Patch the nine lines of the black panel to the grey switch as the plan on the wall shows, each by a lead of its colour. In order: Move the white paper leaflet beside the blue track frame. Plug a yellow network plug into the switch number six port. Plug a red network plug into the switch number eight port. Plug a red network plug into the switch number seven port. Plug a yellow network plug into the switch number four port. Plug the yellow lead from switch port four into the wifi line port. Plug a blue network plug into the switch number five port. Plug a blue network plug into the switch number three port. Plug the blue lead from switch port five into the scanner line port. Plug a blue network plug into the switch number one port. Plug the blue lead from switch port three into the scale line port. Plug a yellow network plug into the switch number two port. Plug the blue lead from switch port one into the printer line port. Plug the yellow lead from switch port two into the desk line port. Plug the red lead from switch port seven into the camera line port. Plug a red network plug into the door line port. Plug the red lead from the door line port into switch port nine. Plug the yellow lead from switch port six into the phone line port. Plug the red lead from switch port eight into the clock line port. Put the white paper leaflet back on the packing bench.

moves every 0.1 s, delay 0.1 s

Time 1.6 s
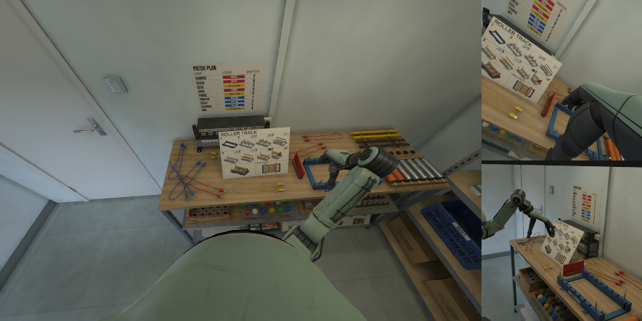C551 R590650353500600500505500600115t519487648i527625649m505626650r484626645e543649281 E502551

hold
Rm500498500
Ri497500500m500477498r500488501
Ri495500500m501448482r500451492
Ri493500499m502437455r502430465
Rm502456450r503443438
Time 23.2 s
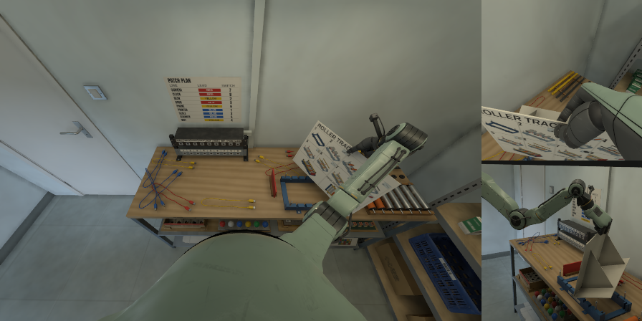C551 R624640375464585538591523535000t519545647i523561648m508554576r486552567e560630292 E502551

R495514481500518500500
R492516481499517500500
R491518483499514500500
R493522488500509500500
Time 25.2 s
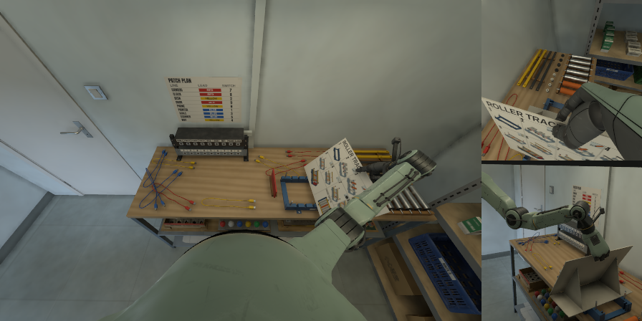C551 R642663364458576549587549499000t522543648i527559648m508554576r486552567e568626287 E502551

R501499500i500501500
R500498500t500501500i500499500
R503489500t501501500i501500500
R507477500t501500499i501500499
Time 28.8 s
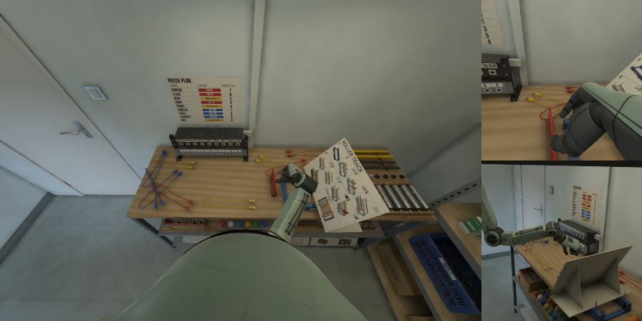C551 R552696379461589523550500587025t519526649i520586650m508553589r487548579e515663268 E502551

B500500507
R500500500 B500500515
B500500524
R498500501 B500500533
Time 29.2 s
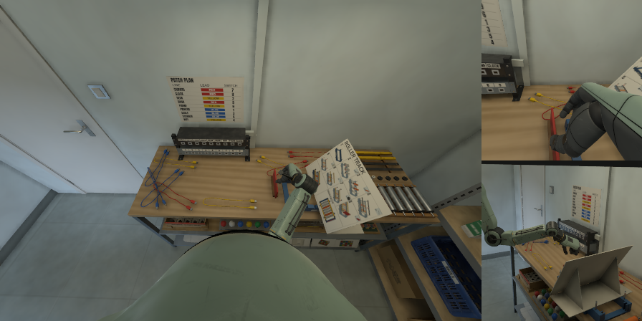C551 R553697379461589523550500587025t519526649i520586650m508553589r487548579e515663268 E502551

B500500541
B500500547
B500500553
B500500558
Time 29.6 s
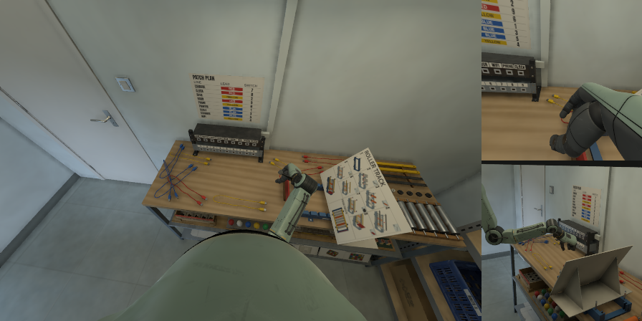C551 R552697379461589523550500587025t519526649i520586650m508553589r487548579e515663268 E502551

R499500500 B500500562
B500500563
B500500565
B500500564
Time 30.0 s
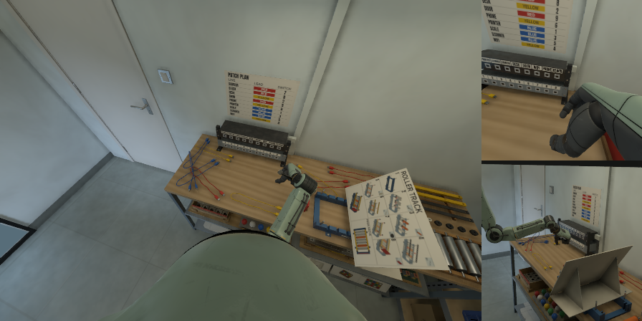C551 R552697379461589523550500587025t519526649i520586650m508553589r487548579e515663268 E502551

B500500562
B500500559
B500500555
B500500549
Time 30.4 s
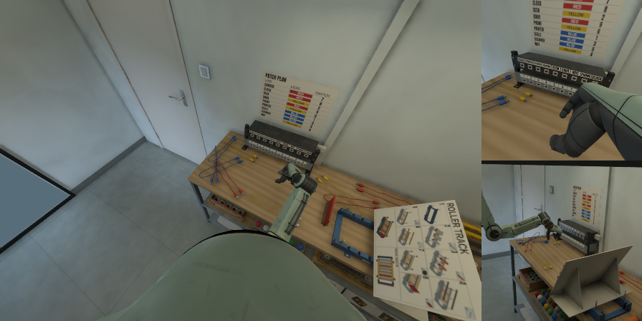C551 R552697379461589523550500587025t519526649i520586650m508553589r487548579e515663268 E502551

B500500543
R501499500 B500500536
B500500527
R501500499 B500500518
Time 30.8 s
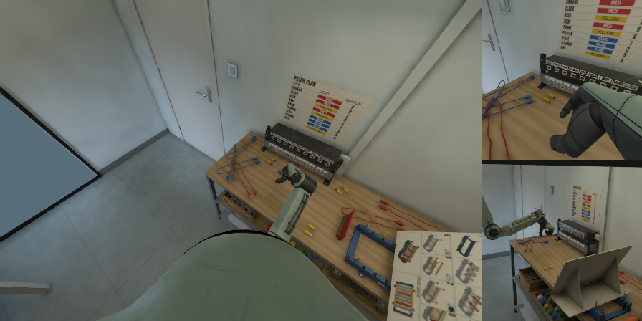C551 R552696379461589523550500587025t519526649i520586650m508553589r487548579e515663268 E502551

R502500499 B500500509
B504500502
B515500500
B530500500
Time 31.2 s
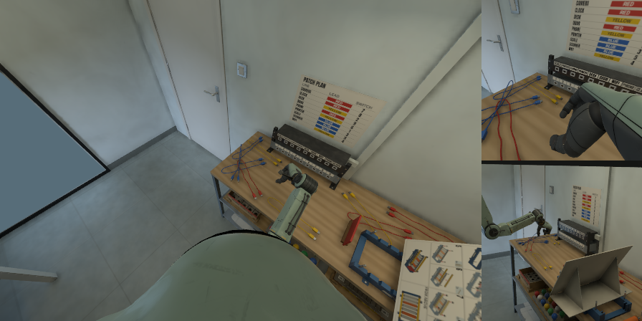C551 R553696379461589523550500587025t519526649i520586650m508553589r487548579e515663269 E502551

B541500500
B546500499
B546500500
B541500500
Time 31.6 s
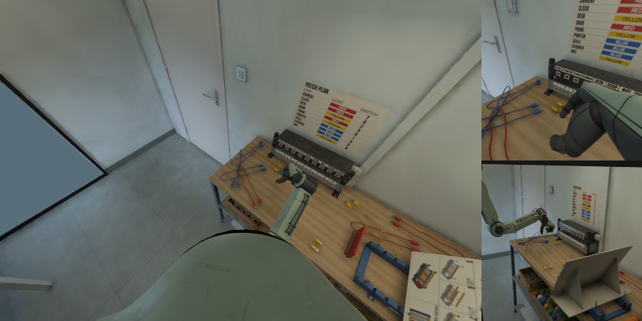C551 R553697378461589523550500587025t519526649i520586650m508553589r487548579e515663267 E502551

B530500500
B515500500
B504500497
B499500491
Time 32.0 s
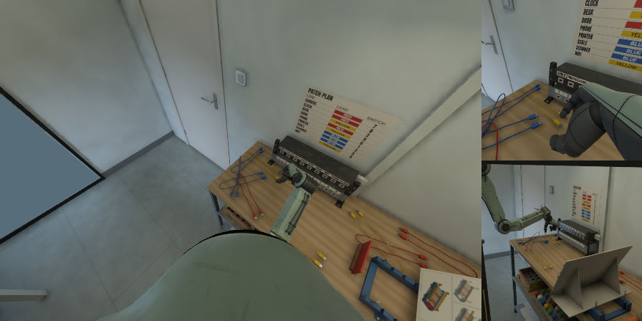C551 R553697378461589522550500587025t519526649i520586650m508553589r487548579e515663267 E502551

B499500481
B500500471
B500500463
R501501501 B500500456
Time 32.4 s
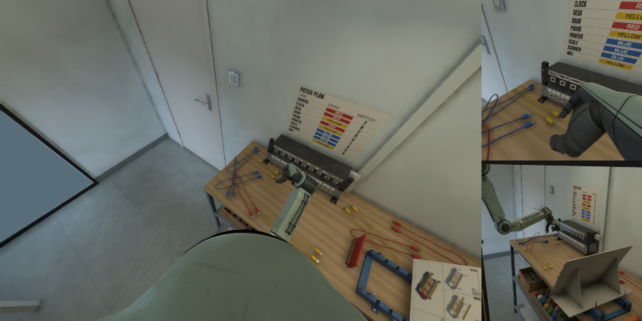C551 R553696379461589523550500587025t519526649i520586650m508553589r487548579e515663269 E502551

R501500499 B500500450
R501499498 B500500444
B500500440
B500500437
